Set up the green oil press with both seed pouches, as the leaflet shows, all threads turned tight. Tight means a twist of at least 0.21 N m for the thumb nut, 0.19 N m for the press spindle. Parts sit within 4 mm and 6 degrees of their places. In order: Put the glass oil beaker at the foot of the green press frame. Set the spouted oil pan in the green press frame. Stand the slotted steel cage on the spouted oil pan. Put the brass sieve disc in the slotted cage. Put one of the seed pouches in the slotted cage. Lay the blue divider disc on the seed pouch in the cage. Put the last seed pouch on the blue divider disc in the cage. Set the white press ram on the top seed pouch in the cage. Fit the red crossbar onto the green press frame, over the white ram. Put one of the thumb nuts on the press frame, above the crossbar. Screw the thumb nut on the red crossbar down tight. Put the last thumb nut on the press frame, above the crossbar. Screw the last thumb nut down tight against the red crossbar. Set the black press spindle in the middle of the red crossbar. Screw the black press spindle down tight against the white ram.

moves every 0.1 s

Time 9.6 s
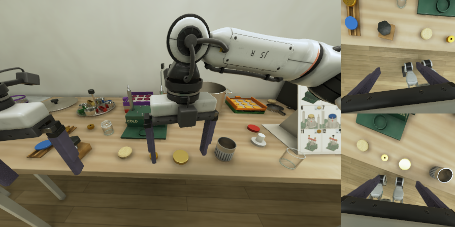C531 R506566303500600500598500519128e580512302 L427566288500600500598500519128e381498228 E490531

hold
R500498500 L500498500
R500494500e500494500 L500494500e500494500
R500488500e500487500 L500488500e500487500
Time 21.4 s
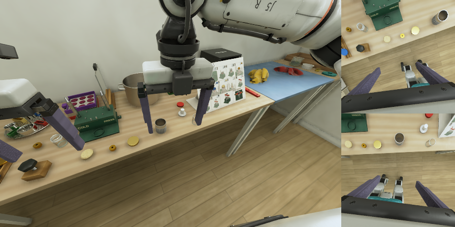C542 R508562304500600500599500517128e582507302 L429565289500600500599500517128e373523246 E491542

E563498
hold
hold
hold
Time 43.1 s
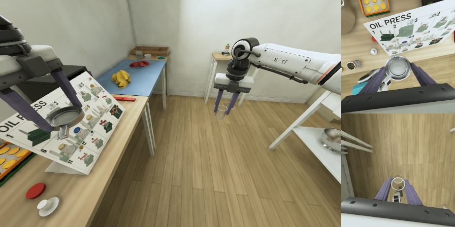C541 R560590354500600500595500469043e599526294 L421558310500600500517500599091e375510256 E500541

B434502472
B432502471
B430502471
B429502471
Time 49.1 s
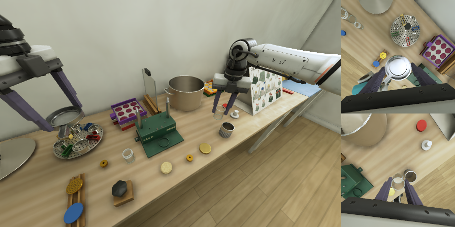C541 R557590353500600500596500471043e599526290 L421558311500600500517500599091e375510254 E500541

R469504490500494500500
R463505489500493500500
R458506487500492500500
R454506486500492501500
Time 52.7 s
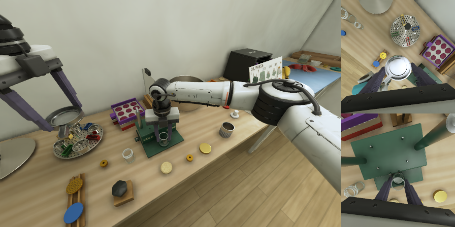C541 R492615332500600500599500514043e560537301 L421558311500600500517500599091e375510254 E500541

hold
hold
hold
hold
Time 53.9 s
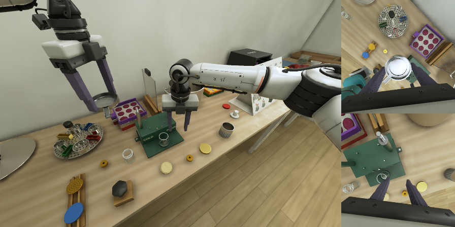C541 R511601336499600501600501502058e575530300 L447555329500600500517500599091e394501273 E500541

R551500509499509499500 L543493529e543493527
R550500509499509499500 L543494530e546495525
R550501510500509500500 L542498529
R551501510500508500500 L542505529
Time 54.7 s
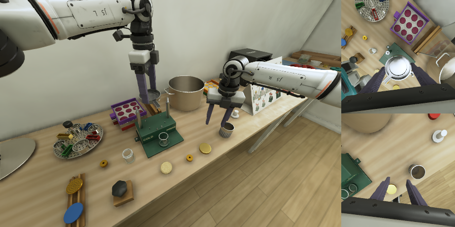C541 R555601345500600500597500475058e603531289 L479567351500600500517500599091e431506293 E500541

R542500508500507500500 L506547506
R537500507500507500500 L502544502
R531500506500505499500 L500537500e495513504
R524500505500504499500 L499531500e497510503
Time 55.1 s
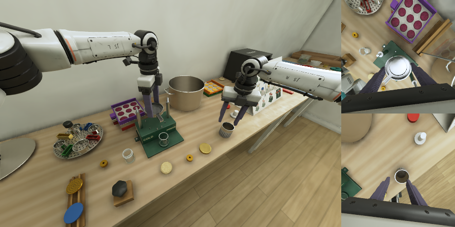C541 R569601348500600500594500467058e609532284 L480584352500600500517500599091e430514296 E500541

R516500503500503500500 L500524500
R507500501 L500518499
L500511499
hold
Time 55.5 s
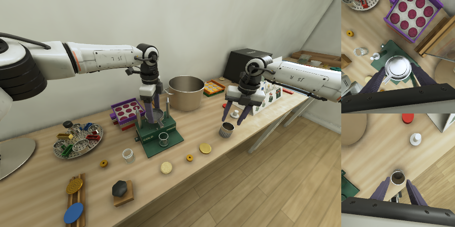C541 R574601349500600500594500465058e611532283 L480594352500600500517500599091e429518297 E500541

L500500500
hold
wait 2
L500504500
L500509501499501500500
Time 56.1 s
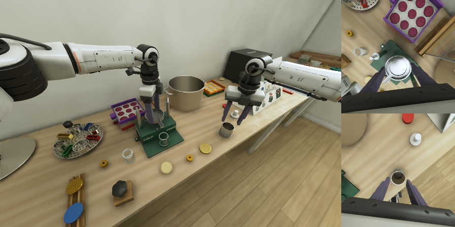C541 R573601349500600500594500465058e611532283 L480594352500600500517500599091e429519297 E500541

L500512501
L500511500
L500510499
L499508500
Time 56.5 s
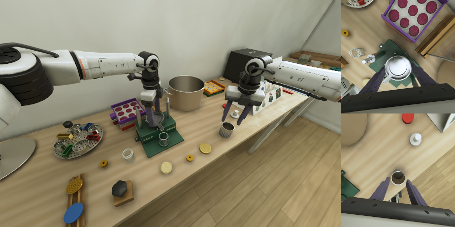C541 R573601349500600500594500465058e611532283 L480599352500600499518501598091e430521298 E500541

L499507500
L500506500
L500505500
L500503500
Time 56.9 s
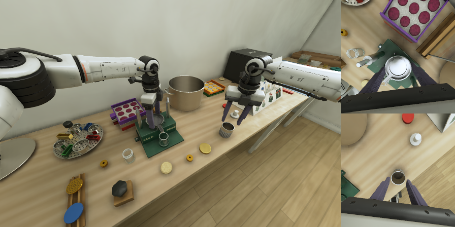C541 R573601349500600500594500465058e611532283 L480603352500600499518501598091e430523298 E500541

L500501500
hold
hold
L500500500500500500512
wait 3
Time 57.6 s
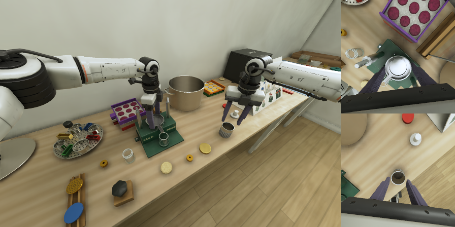C541 R573601349500600500594500465058e611532283 L480604353500600500518500598091e430523298 E500541

hold
hold
R500501500500502500526 L500494499
R500503500500506500500 L500483499
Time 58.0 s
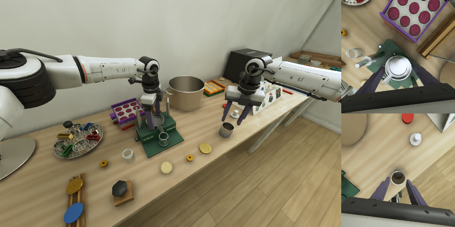C541 R573601349500600500593500464058e611532283 L480603352500600500518500598103e430523298 E500541

R501504500500508500500 L499470499
R501505501500508500500 L496461499
R500504501500507500500e498498502 L492457498
L488457496500502500500
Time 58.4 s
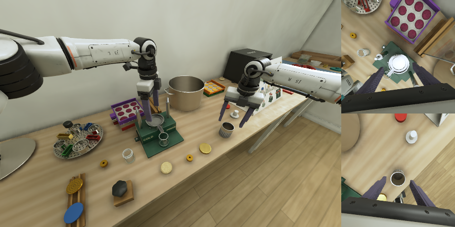C541 R574603349500600500589500454084e610532284 L479589352500600500518500598103e428516296 E500541

L482459494500506500500
L477462492500510500500
L470466490500514500500e476482486
L463469487500516500500
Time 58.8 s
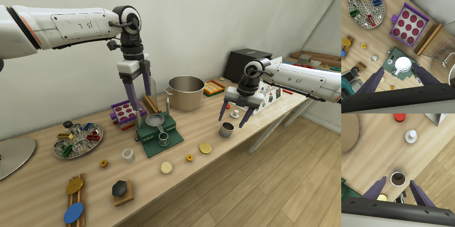C541 R573603349500600500588500453084e610532283 L468570348500600501532499595103e419507290 E500541

L458474485499516500500
L454481484499516500500
R500500500 L451489484499516501500
L450497483500517501500
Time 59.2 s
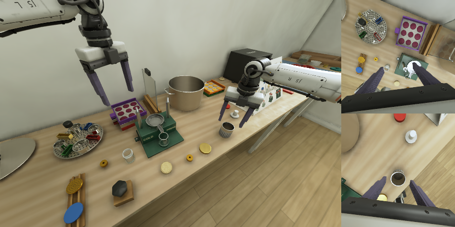C541 R573603349500600500588500453084e610532283 L448561341500600500554500584103e403505282 E500541

L451504483500516500500
L454509484499515500500e466509476
L458512486499514501500
L465512488499513501500
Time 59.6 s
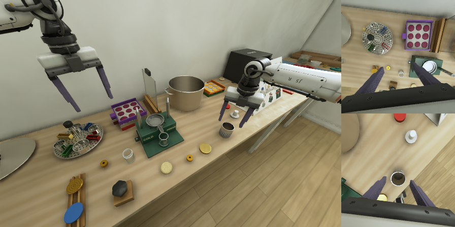C541 R574603349500600500588500453084e611532283 L428564334500600500573499569103e387510271 E500541

L471512490499510500500
L476510492500508500500
L484507494500506501500
hold
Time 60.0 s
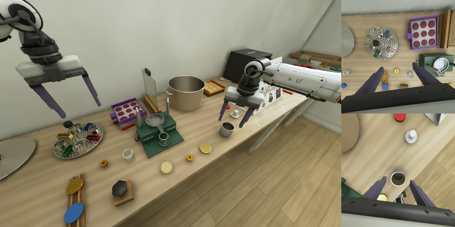C541 R574603349500600500588500453084e611532283 L417568330500600500581500558103e381514265 E500541

L499500500
hold
hold
R500506500
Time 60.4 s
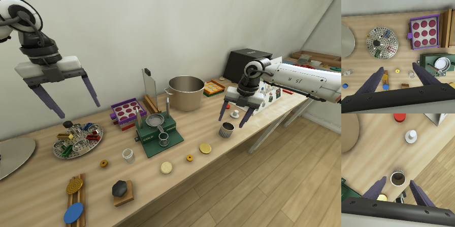C541 R574603349500600500588500453084e611532283 L417568330500600500581500558103e381514266 E500541

R501513499
R501516499
R500516500
R500515500
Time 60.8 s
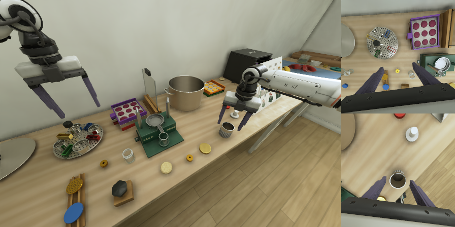C541 R574609349500600500588500453084e610535284 L417568330500600500581500558103e381514266 E500541

R500513500
R500511500
R500508500
R500504500
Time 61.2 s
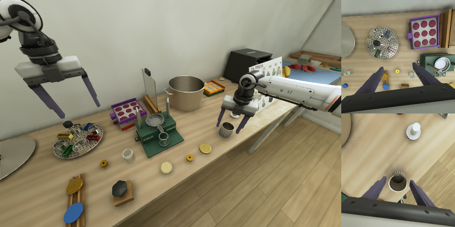C541 R574614349500600500588500453084e610537284 L417568330500600500581500558103e381514266 E500541

hold
R500500500500500500470
hold
hold
hold
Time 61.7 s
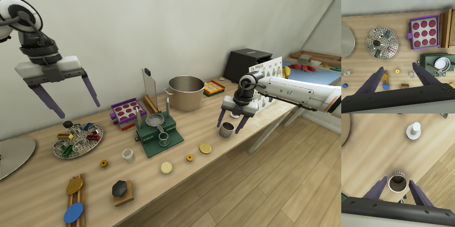C541 R574614349500600500588500453068e610537284 L417568330500600500581500558103e381514266 E500541

hold
hold
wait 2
R500490500
R500479500
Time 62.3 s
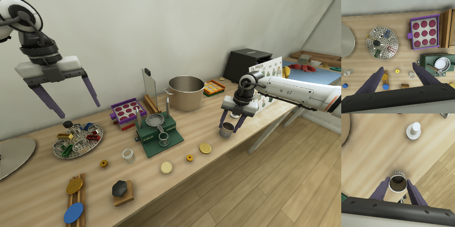C541 R574614349500600500588500453060e610536284 L417568330500600500581500558103e381514266 E500541

R500468500
R501463497
R505460490500503500500
R509461482500506500500
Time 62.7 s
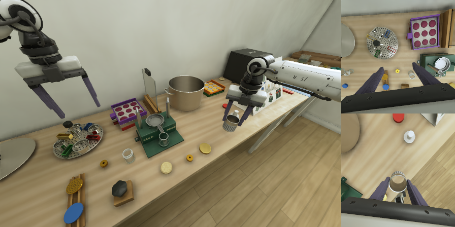C541 R575598347500600500587500451060e613530281 L417568330500600500581500558103e381514265 E500541

R512465478500507500500
R513469477500507500500
R511474478499506500500e513489483
R510478480499505500500e511490484
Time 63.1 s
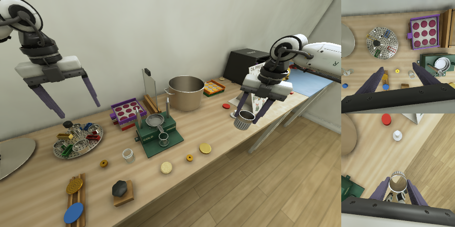C541 R580584337500600500582500442060e619526273 L417568330500600500581500558103e381514266 E500541

R508483484499504500500
R506487488499503500500
R503492494500502500500 L500500500
R501497498
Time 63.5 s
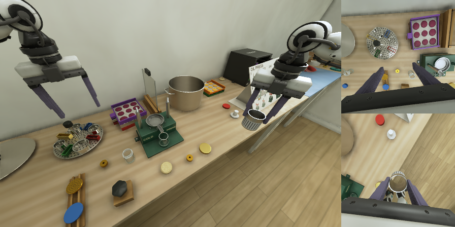C541 R583578332500600500579500438060e622524269 L417568330500600500581500558103e381514266 E500541

hold
R500499500
hold
B499500506
B497500516
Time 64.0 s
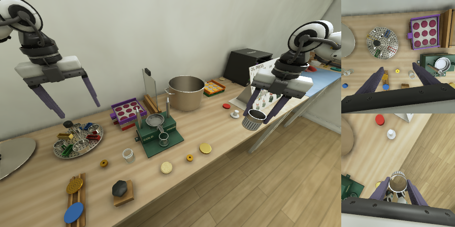C541 R583578332500600500579500438060e622524269 L417568330500600500581500558103e380514265 E500541

B494500527
L498500499 B491500538
R499499500 B489499547
B488499556
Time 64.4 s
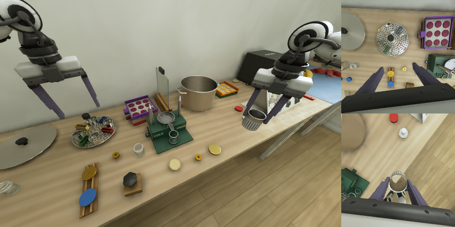C541 R583578332500600500579500438060e622524269 L416568330500600500581500558103e380514265 E500541

R499499500 L500500499 B486499563
B485499569
B484499573
R499499500 B483499576
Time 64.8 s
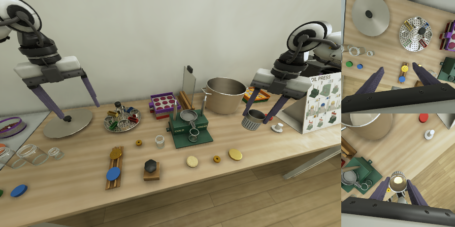C541 R583578332500600500579500438060e622524269 L416568330500600500581500558103e380514265 E500541

L500499500500499500500 B483499577
B484499576
L500500499500500500500 B484499574
B485499570
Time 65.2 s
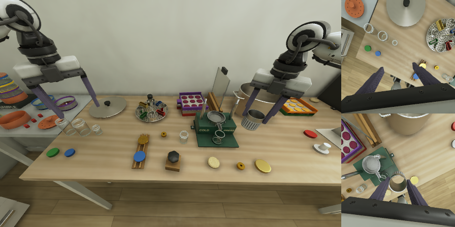C541 R582578332500600500579500438060e622524269 L416568329500600500581500559103e380514265 E500541

B486499564
R501499500 B488499556
L501500501 B489499548
B491500539
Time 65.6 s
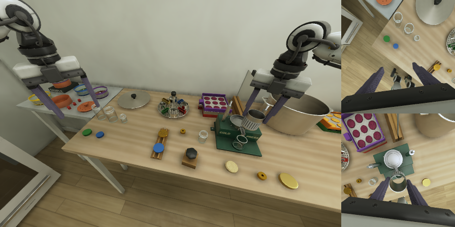C541 R583578332500600500579500438060e622524270 L416568330500600500581500559103e380514265 E500541

R501499499 B494500529
B497500518
R501500500 L501500501
R502500500
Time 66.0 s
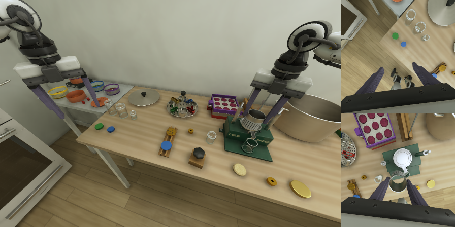C541 R583578332500600500579500438060e623524269 L417568330500600500581500559103e380514265 E500541

hold
L500500500
hold
hold
hold
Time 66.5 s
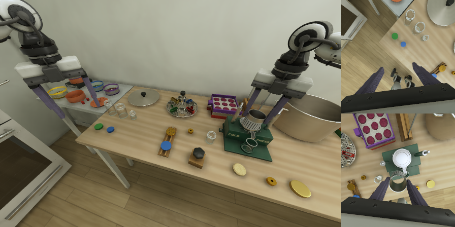C541 R583578332500600500579500438060e623524269 L417568330500600500581500559103e380514265 E500541

R507502507500502500500
R514506515500504500500
R519509520500505500500
R521509523501505500500
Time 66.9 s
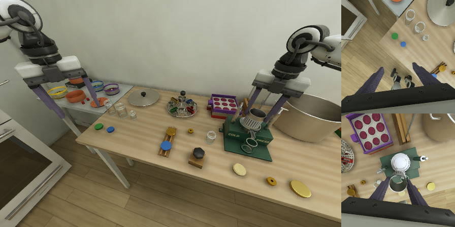C541 R588581337500600499576500434060e621525271 L417568330500600500581500559103e380514265 E500541

R519507521501505500500
R516506518500505499500
R513505515500503499500
R510504510501502499500
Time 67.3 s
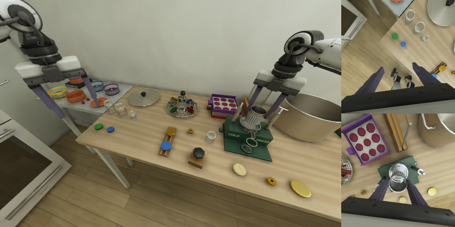C541 R596584346500600499571500430060e618526275 L417568330500600500581500559103e380514265 E500541

R505501505501502500500
hold
R500499500500500500500
hold
hold
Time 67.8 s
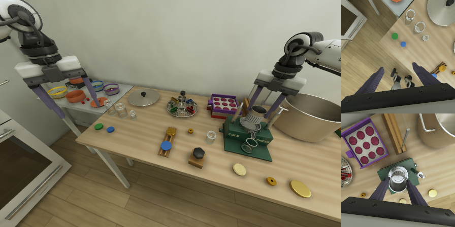C541 R597585347500600500570500429060e618526275 L417568330500600500581500559103e380514265 E500541

hold
R500504500
R500510500
R501513500
